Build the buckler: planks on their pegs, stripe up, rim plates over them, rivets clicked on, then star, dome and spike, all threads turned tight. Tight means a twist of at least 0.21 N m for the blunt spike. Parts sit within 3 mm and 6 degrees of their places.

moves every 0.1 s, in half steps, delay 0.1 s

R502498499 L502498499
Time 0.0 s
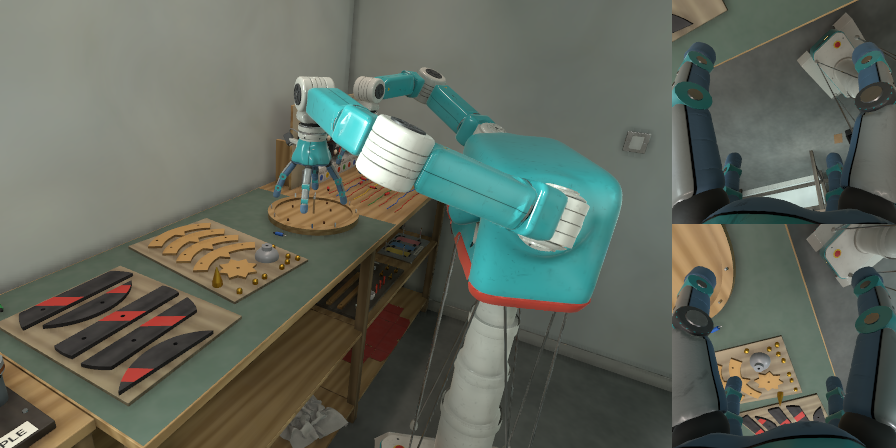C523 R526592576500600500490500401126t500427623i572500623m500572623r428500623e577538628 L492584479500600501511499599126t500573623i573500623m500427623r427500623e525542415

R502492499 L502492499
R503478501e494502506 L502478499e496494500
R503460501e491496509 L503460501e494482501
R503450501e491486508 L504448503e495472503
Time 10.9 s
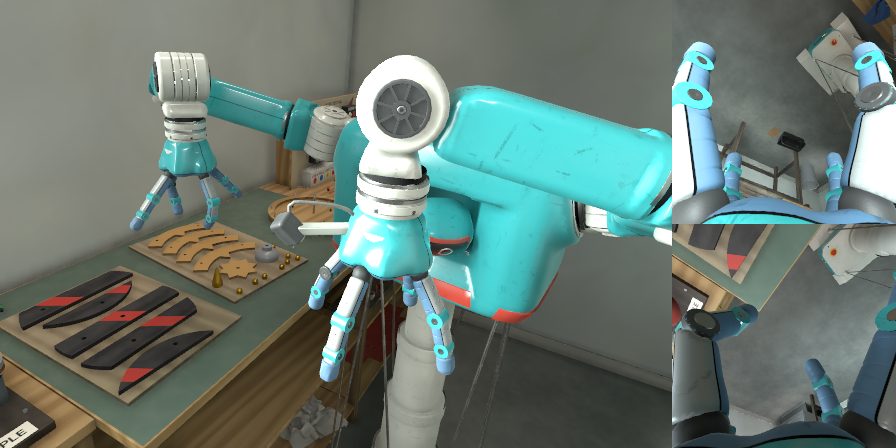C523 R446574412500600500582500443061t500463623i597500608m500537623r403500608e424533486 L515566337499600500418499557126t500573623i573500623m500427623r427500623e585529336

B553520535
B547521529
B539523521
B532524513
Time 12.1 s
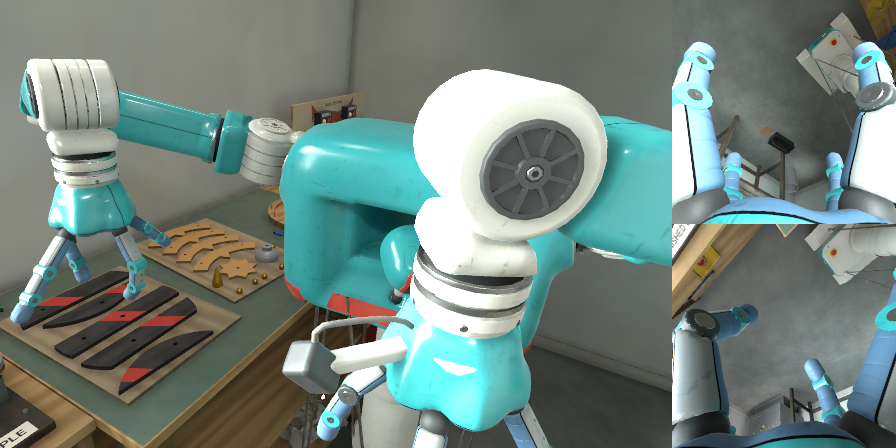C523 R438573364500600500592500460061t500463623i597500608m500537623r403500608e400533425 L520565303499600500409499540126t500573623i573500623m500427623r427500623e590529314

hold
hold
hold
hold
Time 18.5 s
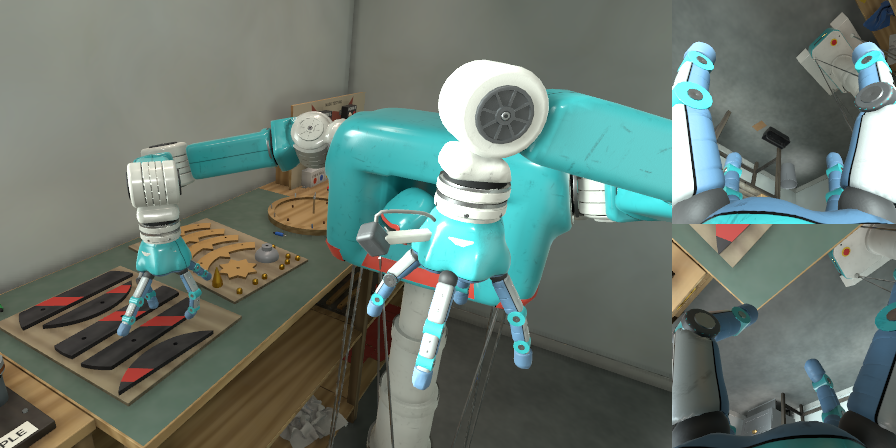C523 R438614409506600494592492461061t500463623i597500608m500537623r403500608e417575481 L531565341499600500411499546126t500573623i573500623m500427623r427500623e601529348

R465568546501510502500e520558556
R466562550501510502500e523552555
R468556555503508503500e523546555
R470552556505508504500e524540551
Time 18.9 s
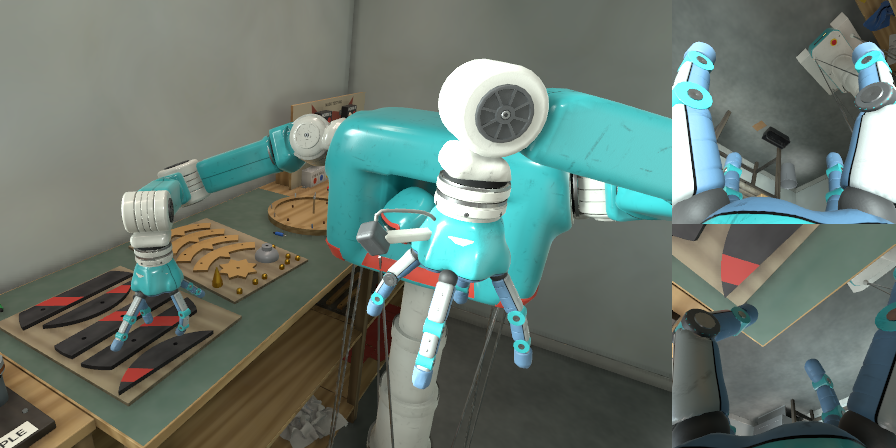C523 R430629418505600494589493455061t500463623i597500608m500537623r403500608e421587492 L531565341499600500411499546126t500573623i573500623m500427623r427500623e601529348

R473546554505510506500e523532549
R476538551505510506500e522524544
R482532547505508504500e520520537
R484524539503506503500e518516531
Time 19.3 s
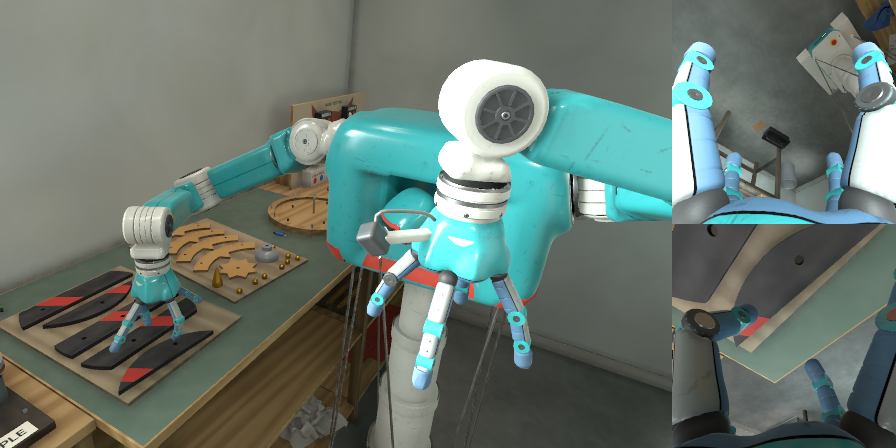C523 R424640429502600497586497448061t500463623i597500608m500537623r403500608e426595503 L531565341499600500411499546126t500573623i573500623m500427623r427500623e601529348

R488518532503504503500e513512525
R494510521e508506515
R496504511
hold
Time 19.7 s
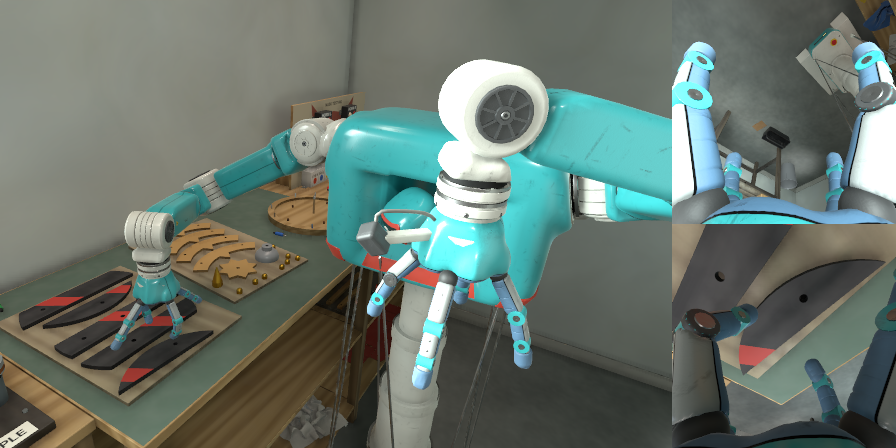C523 R421644436500600500584500446061t500463623i597500608m500537623r403500608e429597509 L531565341499600500411499546126t500573623i573500623m500427623r427500623e601529348

hold
hold
R501506498
R502518494
R500534492
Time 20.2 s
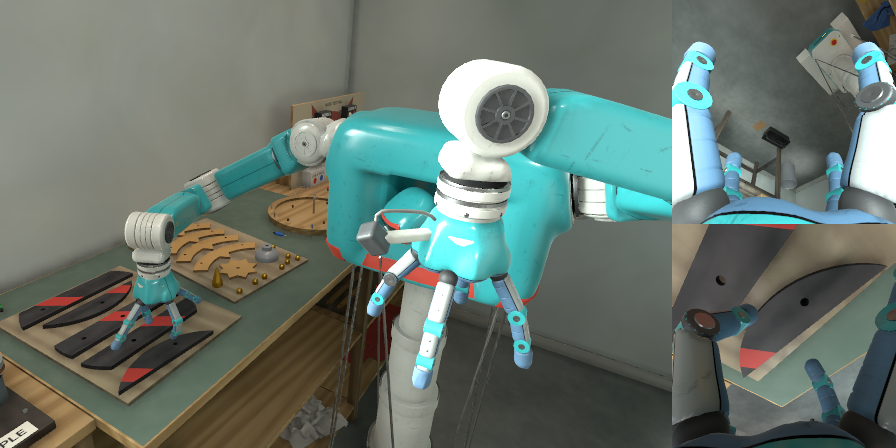C523 R421645437500600500584500446061t500463623i597500608m500537623r403500608e429597509 L531565341499600500411499546126t500573623i573500623m500427623r427500623e601529348

R499542491
R500542492
R501536496498502499500
R501528498
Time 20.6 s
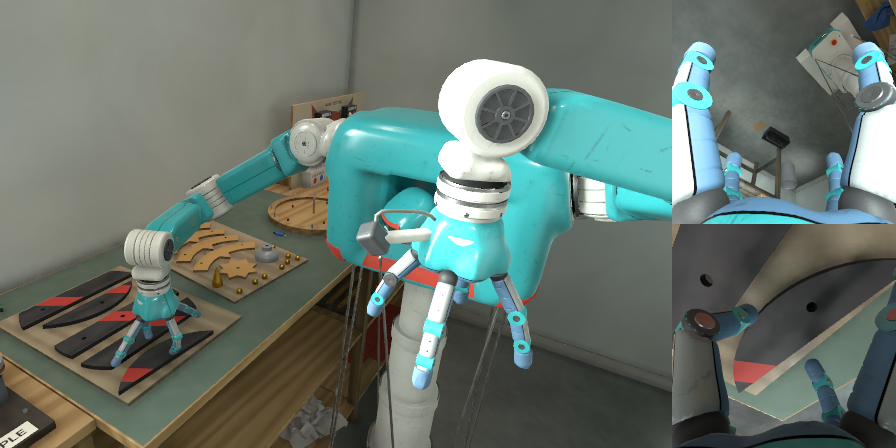C523 R421654434500600500584500446061t500463623i597500608m500537623r403500608e431601507 L531565341499600500411499546126t500573623i573500623m500427623r427500623e601529348

R499520502
R499510502
R501502502
hold
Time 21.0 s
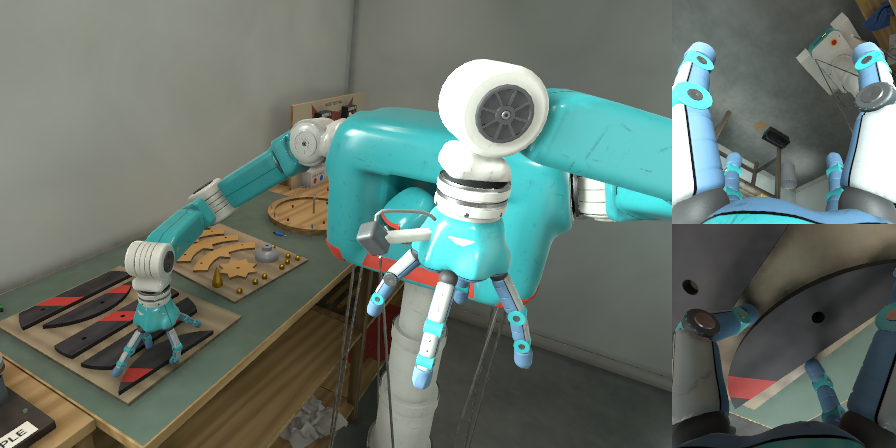C523 R421659434501600499584499445061t500463623i597500608m500537623r403500608e432603507 L531565341499600500411499546126t500573623i573500623m500427623r427500623e601529348

hold
R502498501
R502500501
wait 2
Rt500505500m500495500
R499500502
Rt500505500
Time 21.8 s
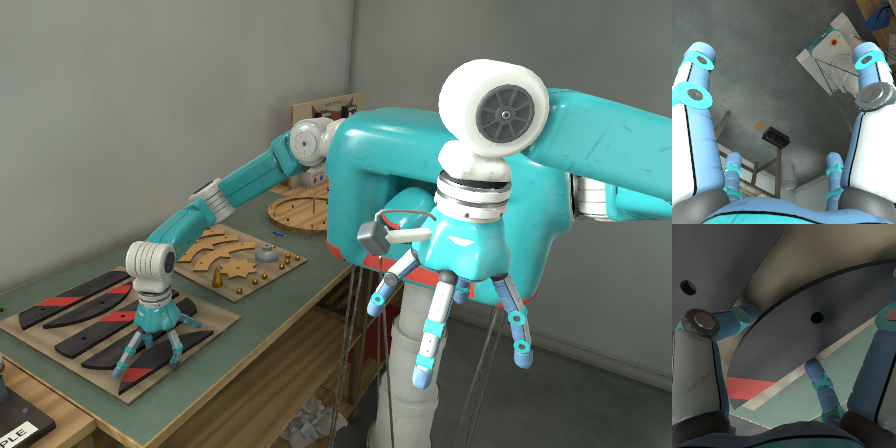C523 R421659434501600499583499445060t500463623i597500608m500537623r403500608e432603506 L531565341499600500411499546126t500573623i573500623m500427623r427500623e601529348

Rt500505500m500496500
Rt500504499i499500501m500495499r501500501
Rt500509497i496500503m500487497r504500503
Rt500514495i495500504m500480493r505500504
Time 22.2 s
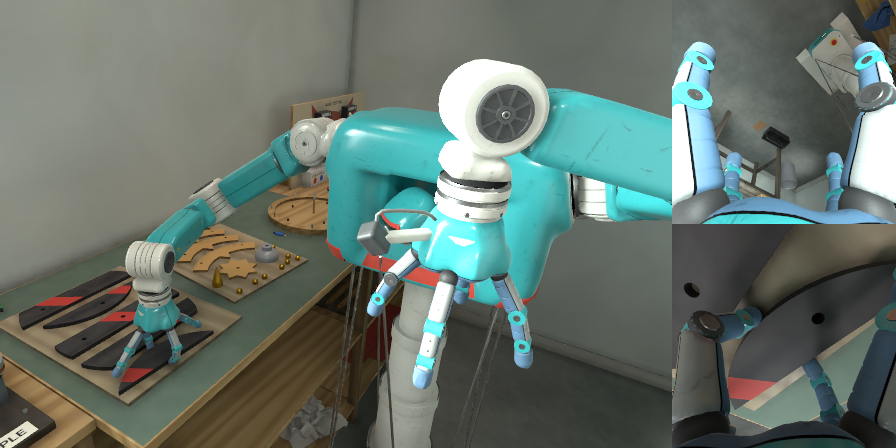C523 R421659434500600499583499445054t500467624i597500608m500534623r403500608e432603507 L531565341499600500411499546126t500573623i573500623m500427623r427500623e601529348

Rt500514495i495500504m500479493r505500504
R499492502t500514496i495500504m500479493r505500504
R502478501i495500504r505500504
R501454502502498501500i495500504r505500504
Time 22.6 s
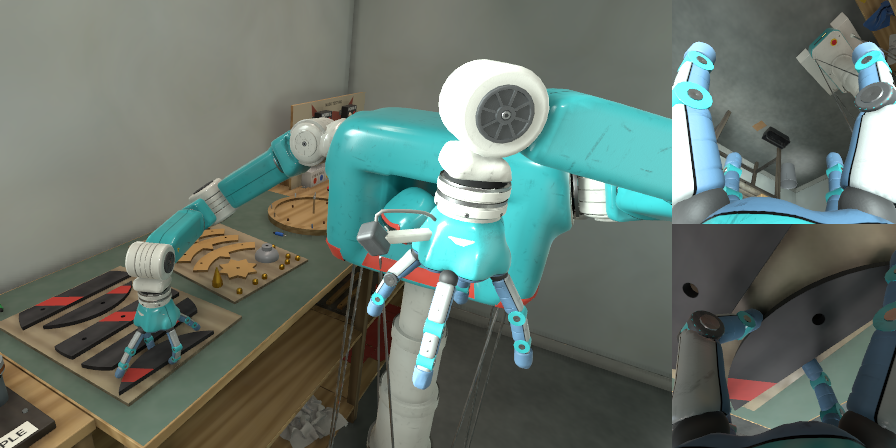C523 R421659434501600499583499445051t500468623i591500612m500533622r409500612e432603507 L531565341499600500411499546126t500573623i573500623m500427623r427500623e601529348

R501426511i494500504r506500504
R501418532499492502500
R501428565499484502500t500514495i494500504r506500504
R500448594500478500500e507448592
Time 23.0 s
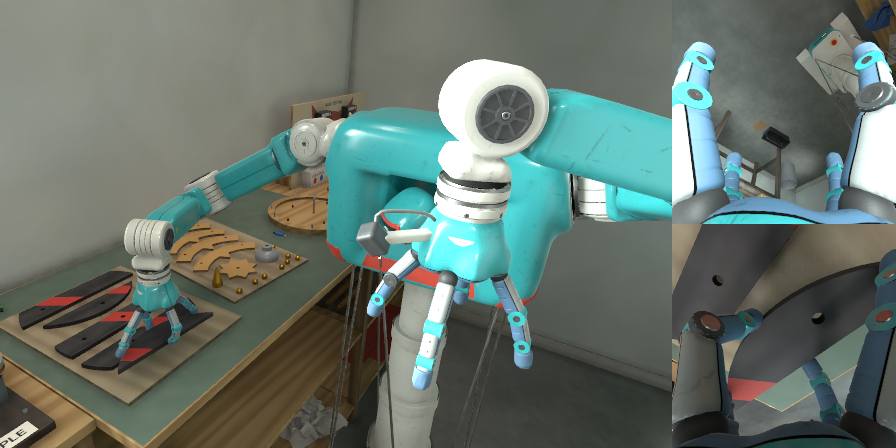C523 R421646437500600500585500447051t500468623i587500616m500533623r412500615e429597510 L531565341499600500411499546126t500573623i573500623m500427623r427500623e601529348

R501472613500474500500e525446610
R500490621499470502500e541446617
R501496628498468501500
R499498634498468501500
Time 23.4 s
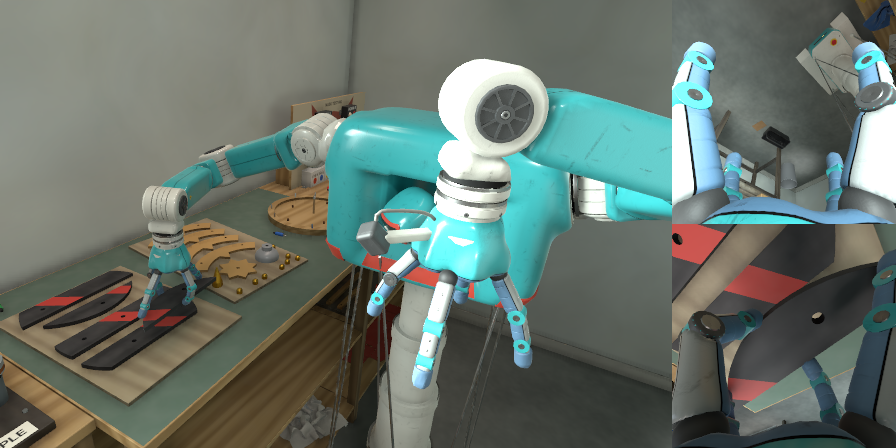C523 R421639460499600499593501464051t500468623i587500616m500533623r413500616e434585532 L531565341499600500411499546126t500573623i573500623m500427623r427500623e601529348

R498500635499468502500
R499500634501468502500
R500498630499468502500e608492577
R504496625499470502500e622528560
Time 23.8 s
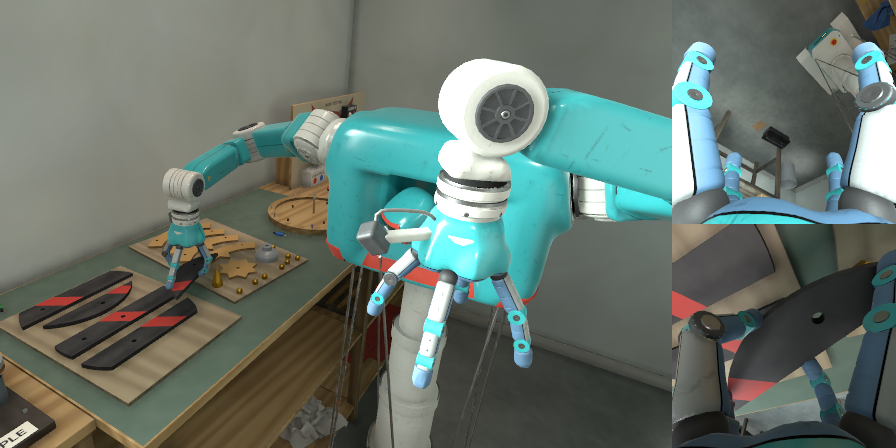C523 R420639488498600497599502487051t500468623i587500616m500533623r413500616e451574555 L531565341499600500411499546126t500573623i573500623m500427623r427500623e601529348

R509498620501472502500e621540541
R521498615501470502500e619538528
R534498609499470502500e619536515
R545498606499470502500e622538504
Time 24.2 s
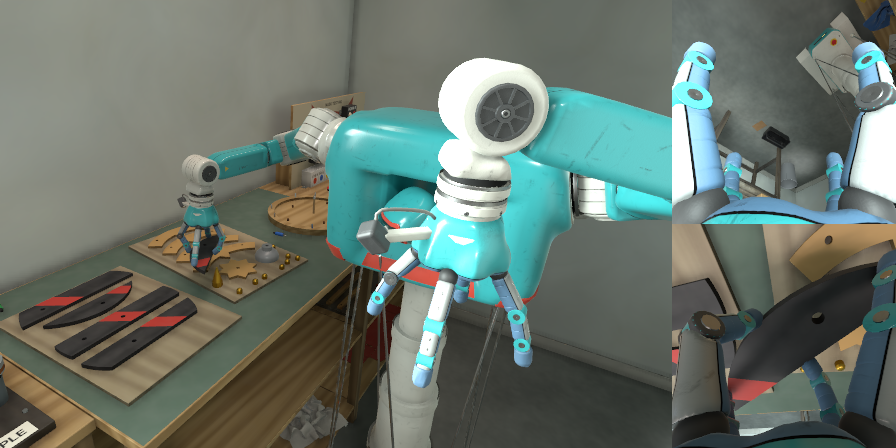C523 R422639514497600495600504509051t500468623i587500616m500533623r413500616e477581565 L531565342499600500411499546126t500573623i573500623m500427623r427500623e601529348

R555498607501470502500e622542489
R562498611501468502500e622544477
R565498614499468504500e611542465
R567498615499466504500e595532462
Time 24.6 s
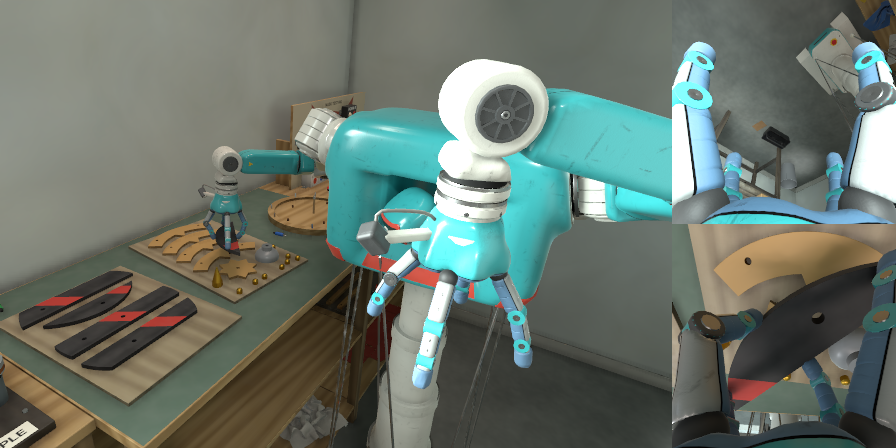C523 R434639537496600494595505530051t500468623i587500616m500533623r413500616e504590563 L531565341499600500411499546126t500573623i573500623m500427623r427500623e601529348

R568498613501466502500e577520467
R567498615501466502500e559512472
R565498614499466502500e546502481
R565498616501466504500e533496487
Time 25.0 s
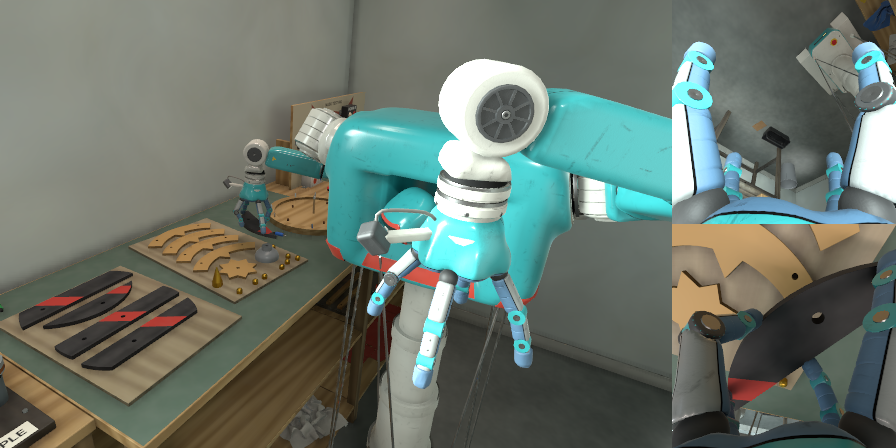C523 R448639562495600492585508552051t500468623i587500616m500533623r413500616e521595556 L531565341499600500411499546126t500573623i573500623m500427623r427500623e601529348

R565498616501466504500e523494492
R567498615501466504500e513490500
R565496614501466504500e505480510
R561496607501468502500e491484514
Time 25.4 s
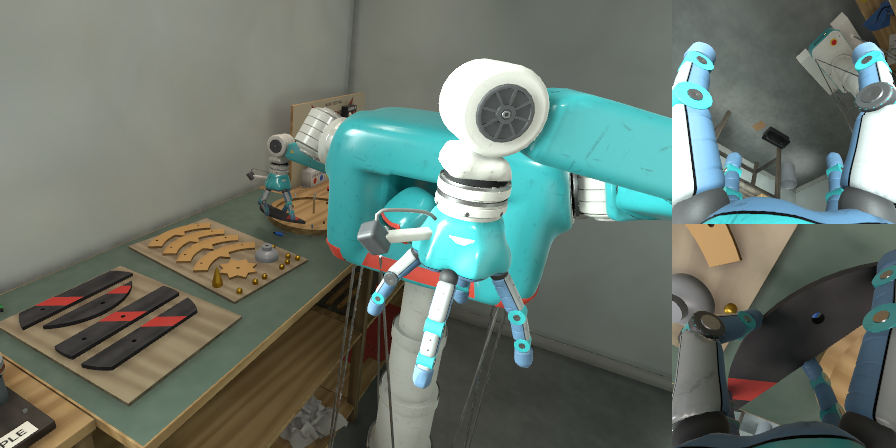C523 R463639587494599490570511571051t500468623i587500616m500533623r413500616e527593554 L531565341499600500411499546126t500573623i573500623m500427623r427500623e601529348

R554498596501472502500e485484516
R544510576501478502500e485484516
R532526558501484502500e482494511
R521536534502490501500e479514502
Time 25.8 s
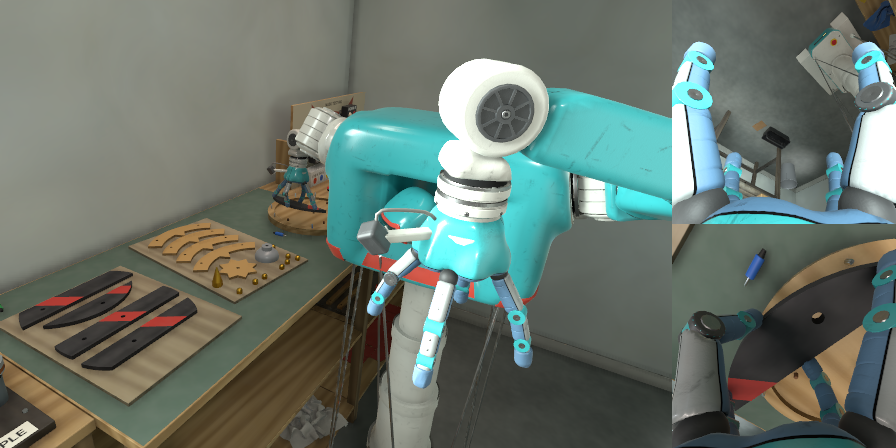C523 R475640607493599489554513583051t500468623i587500616m500533623r413500616e524589558 L531565342499600500411499546126t500573623i573500623m500427623r427500623e601529348

R506536514e481524494
R501526504
R500512500
hold
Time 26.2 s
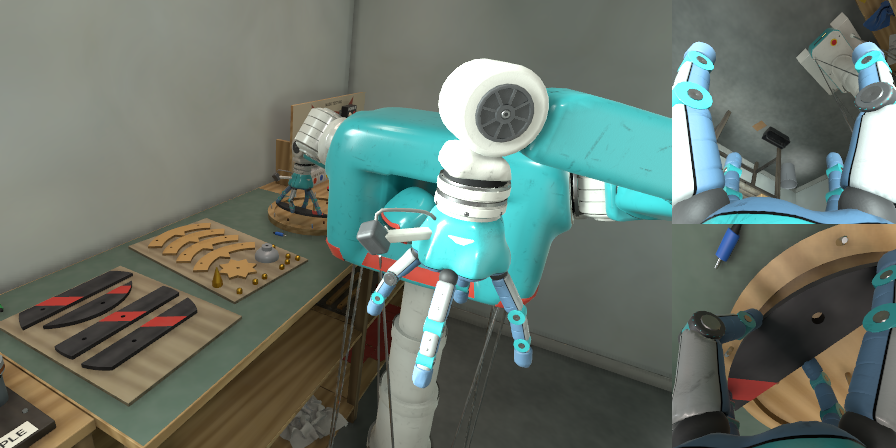C523 R477648612493599489550513586051t500468623i587500616m500533623r413500616e520592558 L531565342499600500411499546126t500573623i573500623m500427623r427500623e601529348

hold
hold
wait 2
R501498498
R499498498
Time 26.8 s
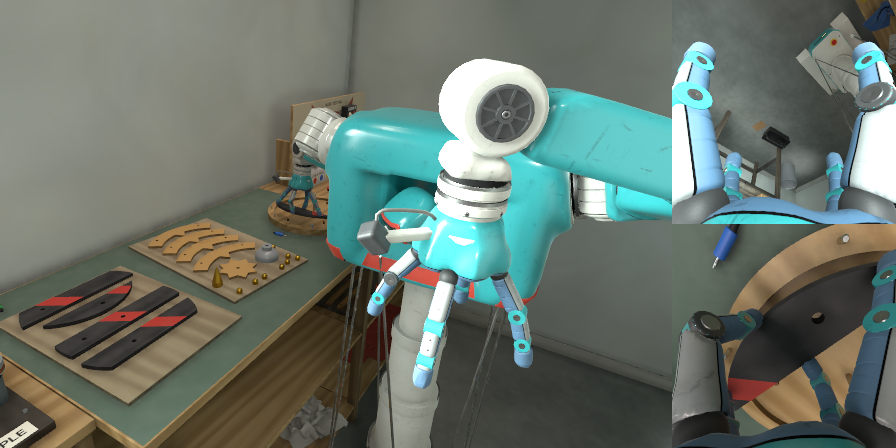C523 R477648612493599489550513586051t500468623i587500616m500533623r413500616e521592558 L531565341499600500411499546126t500573623i573500623m500427623r427500623e601529348

hold
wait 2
R500500500
R500504500
R499508502
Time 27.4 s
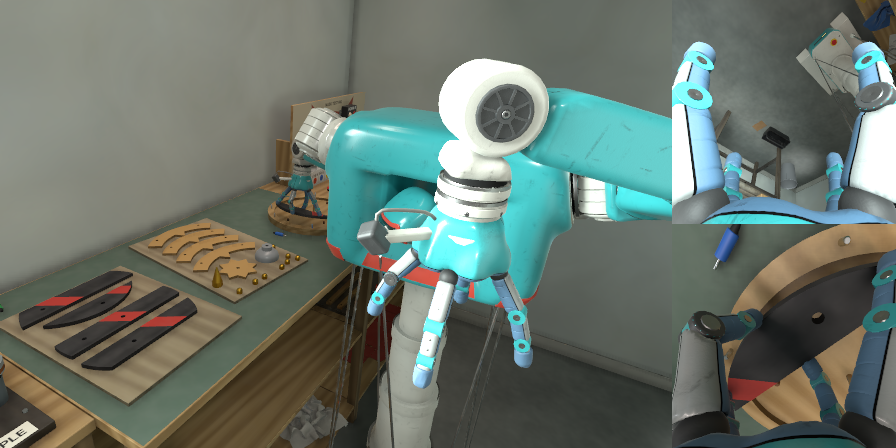C523 R477648611493599489550513586051t500468623i587500616m500533623r413500616e521593558 L531565342499600500411499546126t500573623i573500623m500427623r427500623e601529348

R498510501498500499500
R498510499
R498508499
R498508501
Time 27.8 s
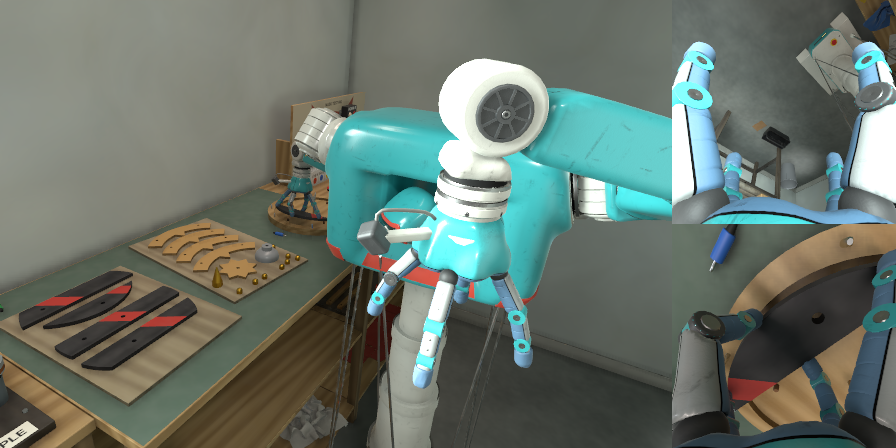C523 R477651611494599488550513586051t500468623i587500616m500533623r413500616e519593558 L531565342499600500411499546126t500573623i573500623m500427623r427500623e601529348

R498508501499500502500
R498510501
R499510502
R500508500
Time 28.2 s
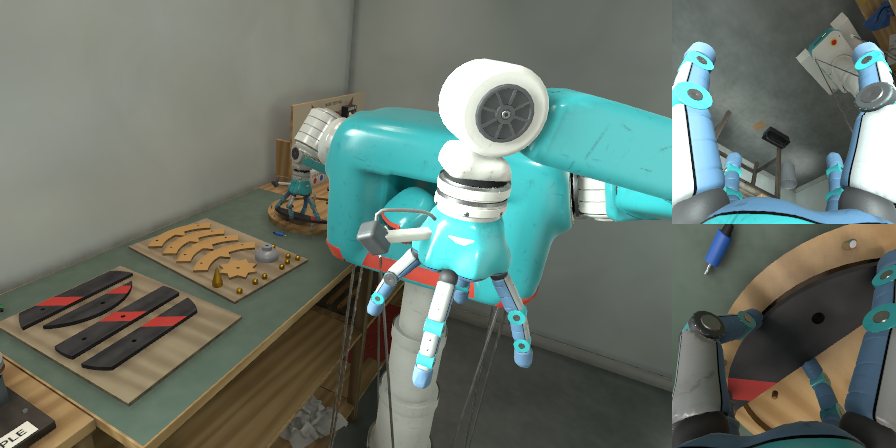C523 R476653612493599488550514585051t500468623i587500616m500533623r413500616e519594558 L531565342499600500411499546126t500573623i573500623m500427623r427500623e601529348

R500508500
R500510500
R498510499
R500508500
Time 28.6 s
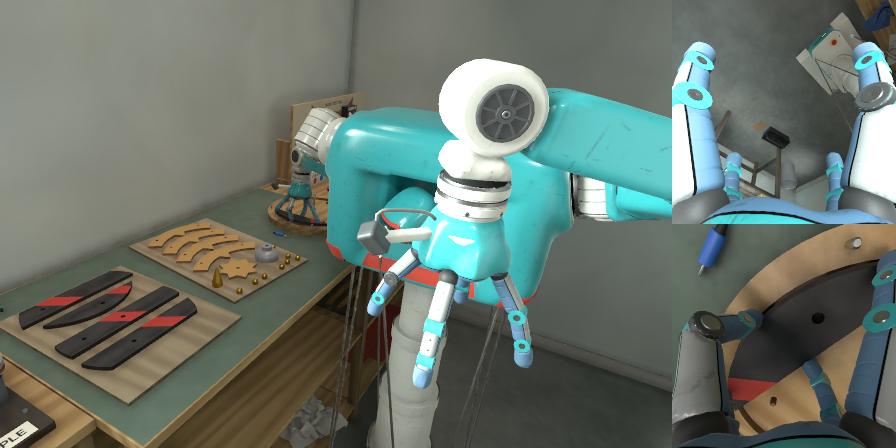C523 R476655612493599488550514585051t500468623i587500616m500533623r413500616e518595557 L531565341499600500411499546126t500573623i573500623m500427623r427500623e601529348

R500506500
hold
hold
R500498500498500499500t500511497m500483495r504500503
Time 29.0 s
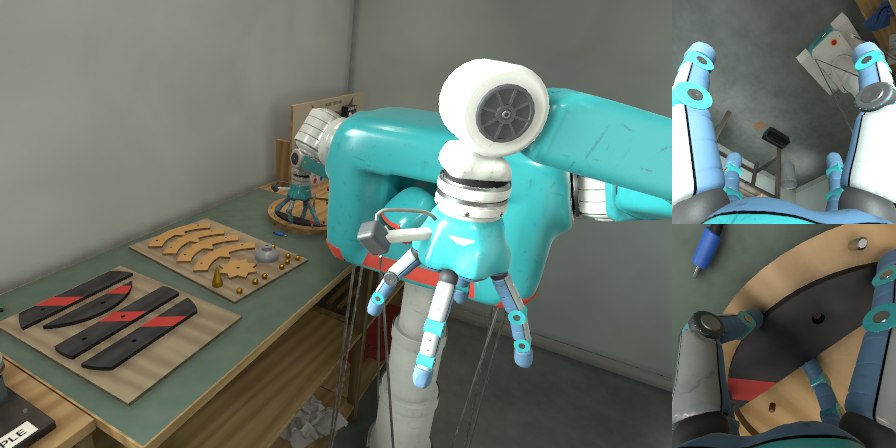C523 R476657612493599488550514586051t500468623i587500616m500533623r413500616e517595557 L531565341499600500411499546126t500573623i573500623m500427623r427500623e601529348

Rt500504499i498500501m500493499r502500501
Rt500499500i501500500m500501500r501500500
Rt500498500m500502500r502500501
Rt500497500m500503500r499500499
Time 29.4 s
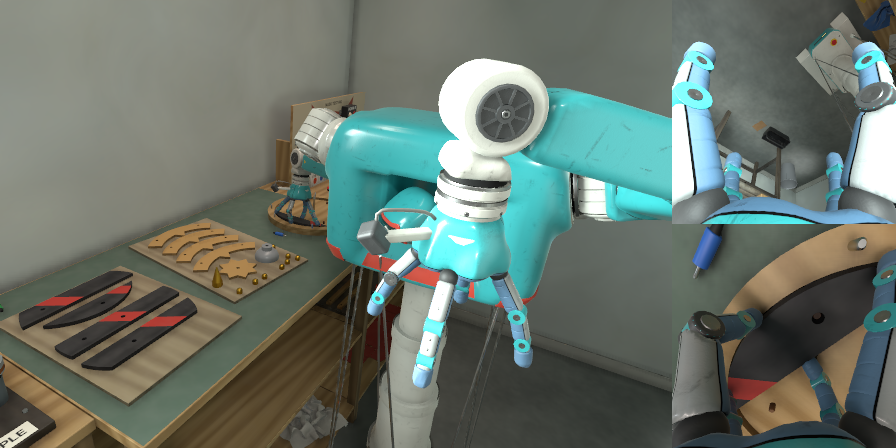C523 R476657612493599487550514585053t500467623i587500616m500534623r414500616e517595558 L531565342499600500411499546126t500573623i573500623m500427623r427500623e601529348

Rt500497500i499500500r499500499
Rt500497500i502500499r493500495
Rt500498500i505500496r492500494
Rr492500495
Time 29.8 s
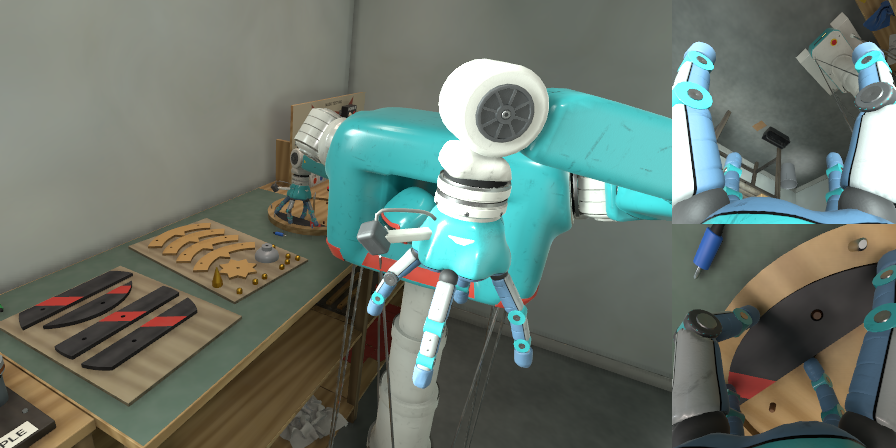C523 R476657611493599487550514585058t500464623i587500616m500536623r417500619e517595557 L531565341499600500411499546126t500573623i573500623m500427623r427500623e601529348

R500486500505500497500
R499472498510500495500r497500497e516502495
R486458485515504492500i503500498r495500496e520504489
R470452468517510491500i503500497r494500495e518506489
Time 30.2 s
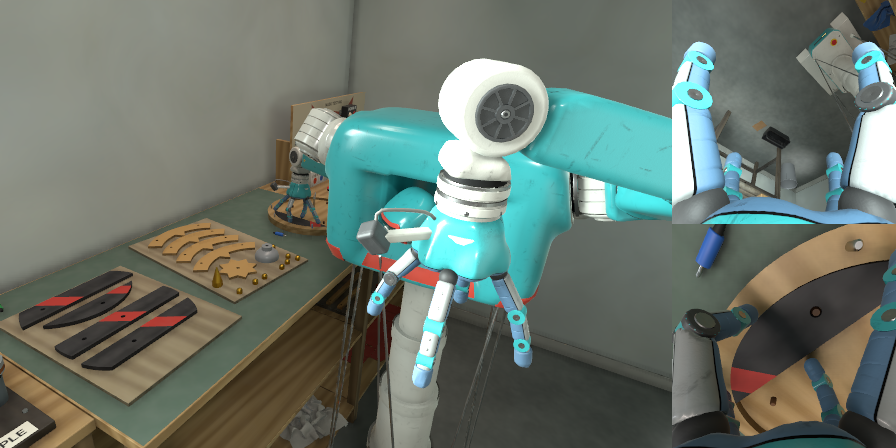C523 R476654611495599491550510586060t500463623i592500612m500537623r411500614e519595557 L531565342499600500411499546126t500573623i573500623m500427623r427500623e601529348

R453464450511518491500i503500497m500501500r494500495e505514489
R438486435504524495500t500499500i502500498e489526488
R423496422500528500500i502500498r498500498e476534484
R414496411500532500500e464540483
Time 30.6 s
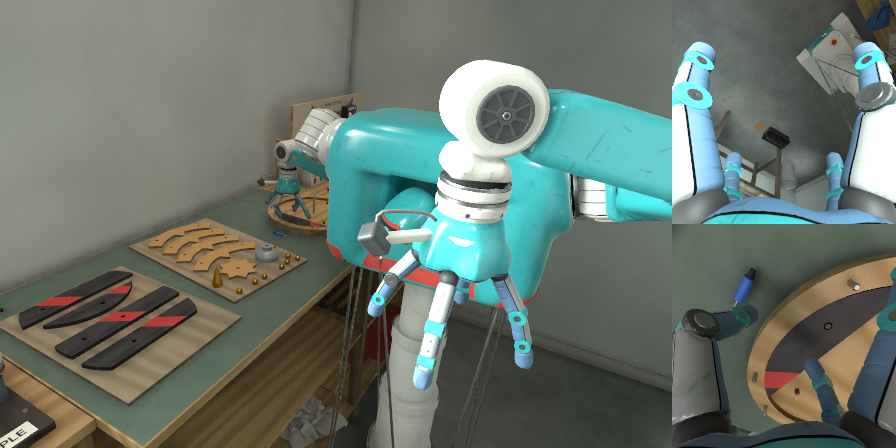C523 R467648602501600500561500580060t500463623i595500610m500537623r405500610e520598554 L531566341499600500411499546126t500573623i573500623m500427623r427500623e601529348

R410498405500534500500r499500499e451544481
R408498405499534502500e448534486
R408496405499534502500e449516497
R408498405498534499500e446506506
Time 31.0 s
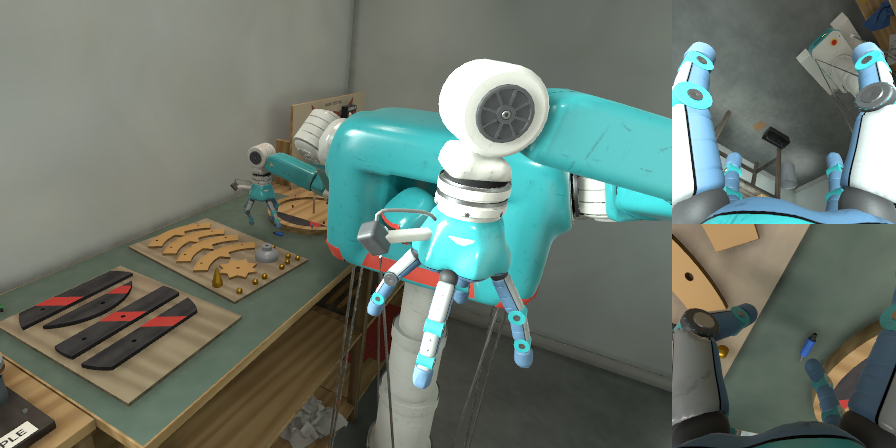C523 R447647582500600500578500563061t500462623i596500609m500537623r404500609e511606551 L531565341499600500411499546126t500573623i573500623m500427623r427500623e601529348

R408498405498534499500e439494515
R408498405500536500500e433488515
R410498405499536502500e424484514
R410498403498536501500e415484510
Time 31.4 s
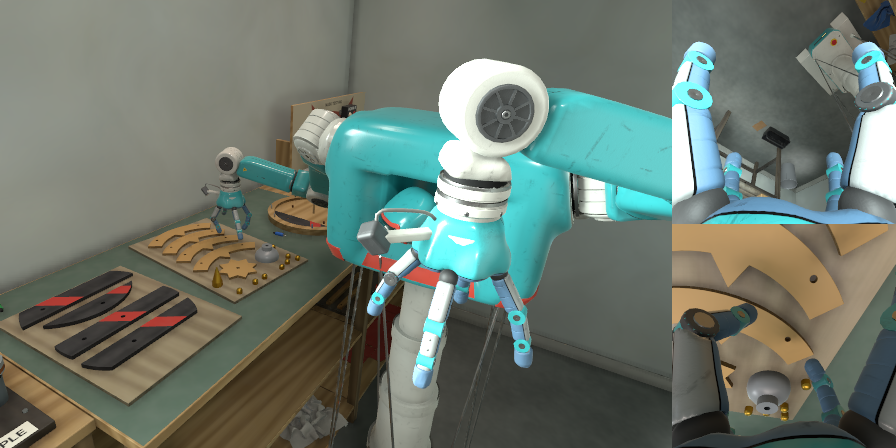C523 R427647561501600500591499541061t500462623i596500608m500537623r404500608e497605553 L531565341499600500411499546126t500573623i573500623m500427623r427500623e601529348

R408498405498536501500e405482502
R410498405500534500500e402480493
R408496405500534500500e396478483
R410496405499534502500e397488466
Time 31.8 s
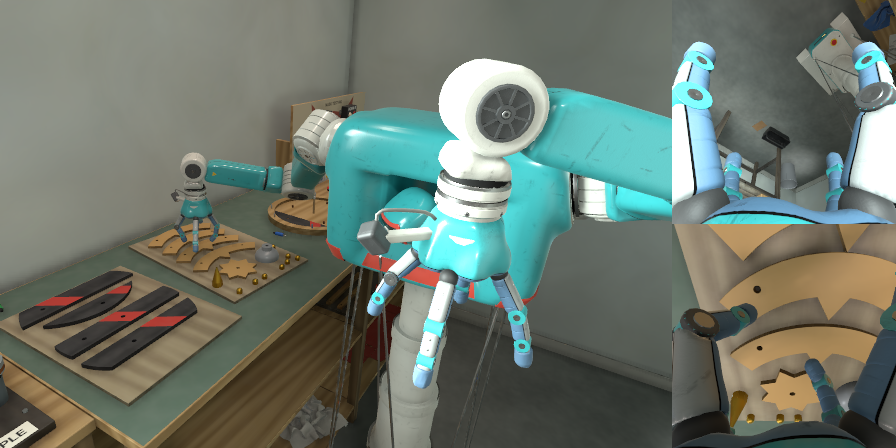C523 R407647540501600500599499517061t500462623i596500608m500537623r404500608e477602554 L531565341499600500411499546126t500573623i573500623m500427623r427500623e601529348

R408496405499536502500
R408496405499536502500e398502435
R409496407500534500500e402490432
R409496409500534500500
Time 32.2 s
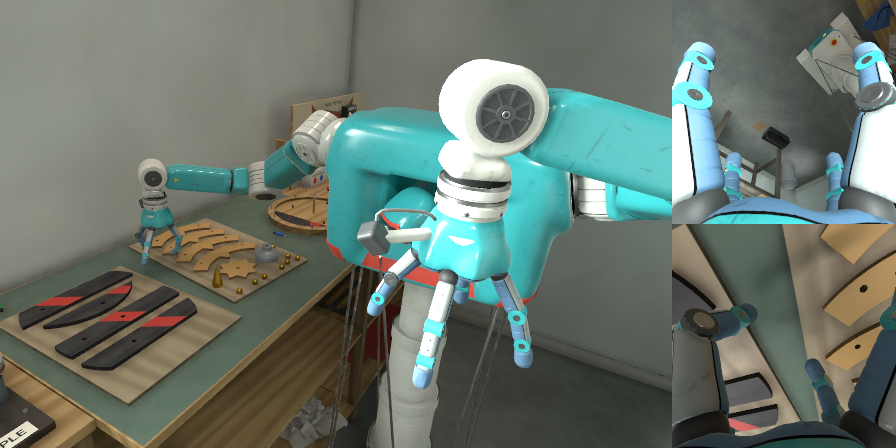C523 R387647520500600500600500491061t500462623i596500608m500537623r404500608e455600543 L531565341499600500411499546126t500573623i573500623m500427623r427500623e602529348

R407496407499534502500
R409496407499534502500
R420496419499530502500
R431496431499526502500
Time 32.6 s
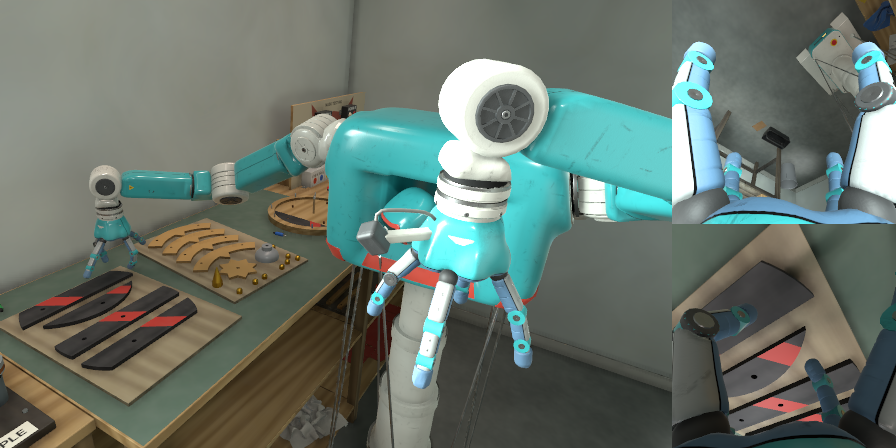C523 R368647499501600500594499467061t500462623i596500608m500537623r404500608e435597524 L531565341499600500411499546126t500573623i573500623m500427623r427500623e602529348

R452496452499520502500
R470496470499512502500
R486498485
R495498496500502500500
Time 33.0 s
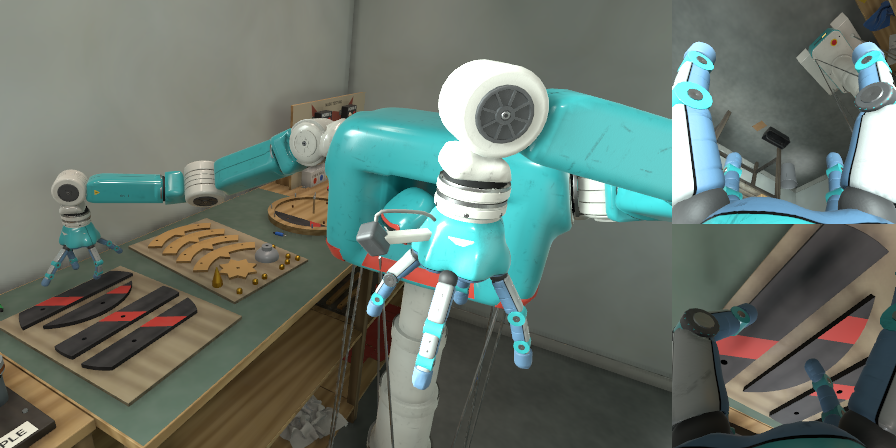C523 R356647488500600500588500453061t500462623i596500608m500537623r404500608e426592508 L531565341499600500411499546126t500573623i573500623m500427623r427500623e602529348

hold
hold
hold
hold
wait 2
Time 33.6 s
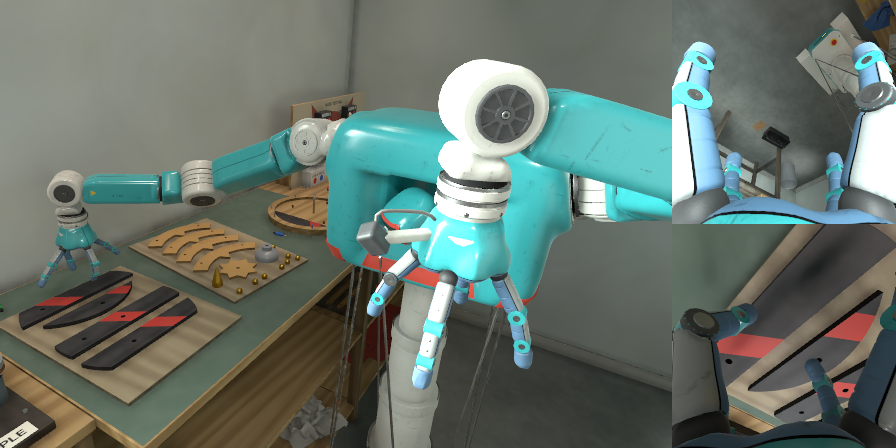C523 R356647487500600500588500452061t500462623i596500608m500537623r404500608e425591507 L531565341499600500411499546126t500573623i573500623m500427623r427500623e601529348

R501498502
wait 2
R501506504
R500516508
R499528510500498500500
R498534512
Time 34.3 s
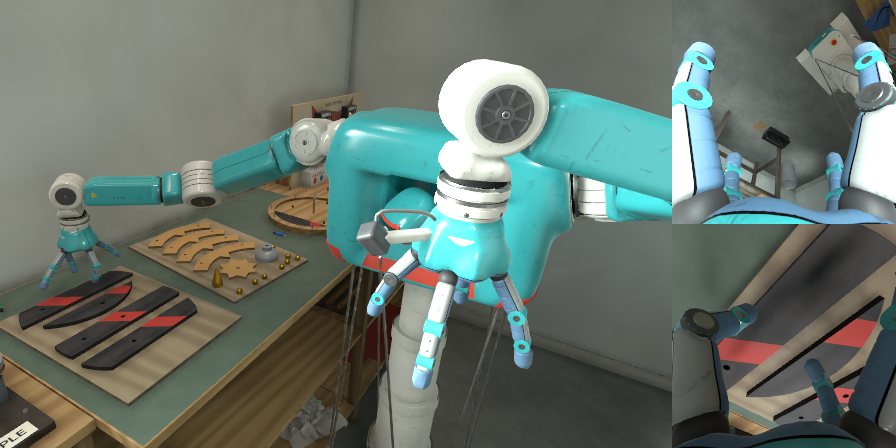C523 R355650488500600500588500452061t500462623i596500608m500537623r404500608e425592507 L531565341499600500411499546126t500573623i573500623m500427623r427500623e601529348

R499536510500498500500
R498532506
R499524502
R501516502
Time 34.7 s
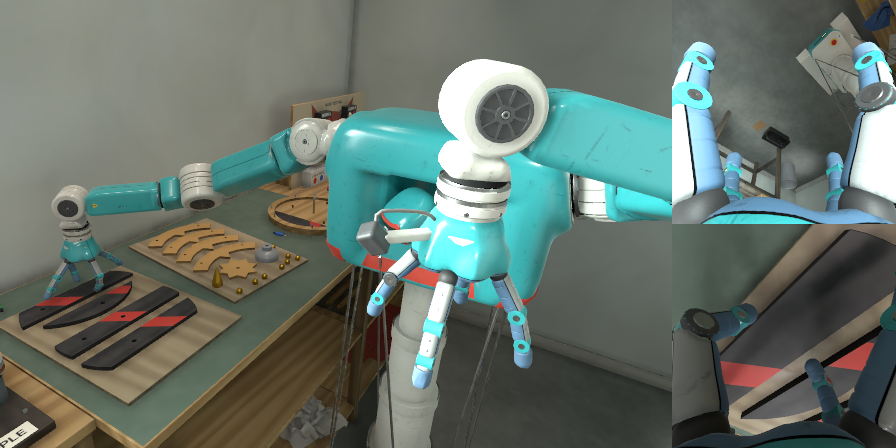C523 R355657490501600500589499454061t500462623i596500608m500537623r404500608e425593504 L531565341499600500411499546126t500573623i573500623m500427623r427500623e601529348

R501508502
hold
R500498500
hold
